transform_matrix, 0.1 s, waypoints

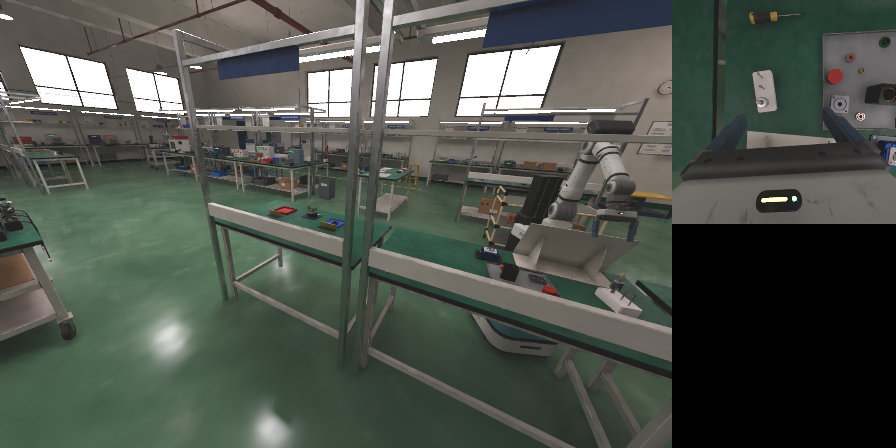R 508 -143 1103, 36 -8 -93, -26 -96 -2, 110. Base. Camera 1557 -1317 1492, -93 -8 -37, -10 99 3
matrix: 0.897 -0.263 0.355 0.508 -0.253 -0.965 -0.075 -0.143 0.362 -0.022 -0.932 1.103; gripper: 0.110
base: 0.000 0.000 0.000

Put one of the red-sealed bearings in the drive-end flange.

matrix: 0.864 -0.393 0.313 0.513 -0.376 -0.919 -0.117 -0.207 0.334 -0.017 -0.942 1.063
base: 0.001 0.000 0.000
